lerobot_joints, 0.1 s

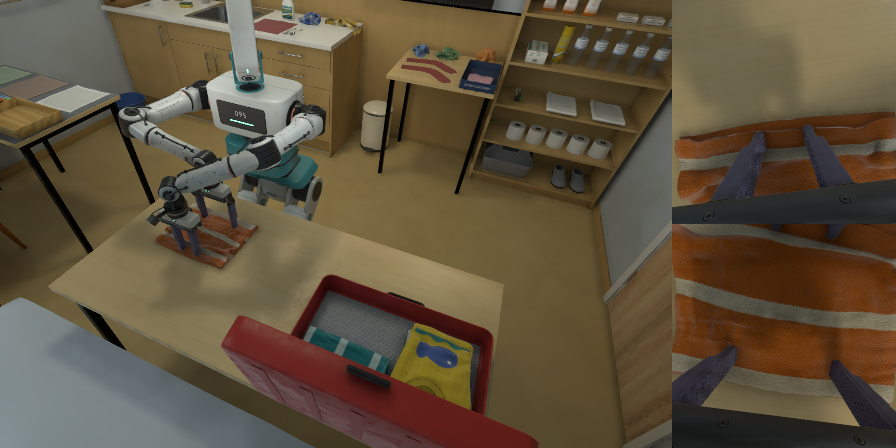R joints 93 13 -103 104 89 -78 92, 375 2 19, 2 0 -100, -1 -100 0, 126. L joints 98 1 -115 62 108 -71 -123, 542 1 18, 3 0 -100, 0 -100 0, 52. Torso joints 264. Base. Camera 1143 788 968, -68 -27 -69, -40 92 3
{"right_j1.pos": 93.1, "right_j2.pos": 13.0, "right_j3.pos": -102.5, "right_j4.pos": 104.4, "right_j5.pos": 89.0, "right_j6.pos": -77.6, "right_j7.pos": 91.7, "right_grip.pos": 98, "left_j1.pos": 97.8, "left_j2.pos": 1.2, "left_j3.pos": -115.2, "left_j4.pos": 62.4, "left_j5.pos": 107.6, "left_j6.pos": -71.0, "left_j7.pos": -123.1, "left_grip.pos": 41, "t1.pos": 264.4, "forward.pos": 0.0, "left.pos": 0.0, "turn_left.pos": 0.0}

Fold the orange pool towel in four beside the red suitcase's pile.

{"right_j1.pos": 92.9, "right_j2.pos": 13.1, "right_j3.pos": -102.6, "right_j4.pos": 104.8, "right_j5.pos": 88.8, "right_j6.pos": -77.5, "right_j7.pos": 92.0, "right_grip.pos": 98, "left_j1.pos": 97.5, "left_j2.pos": 1.1, "left_j3.pos": -115.4, "left_j4.pos": 62.1, "left_j5.pos": 107.6, "left_j6.pos": -70.8, "left_j7.pos": -123.2, "left_grip.pos": 41, "t1.pos": 264.1, "forward.pos": 0.0, "left.pos": 0.0, "turn_left.pos": 0.0}
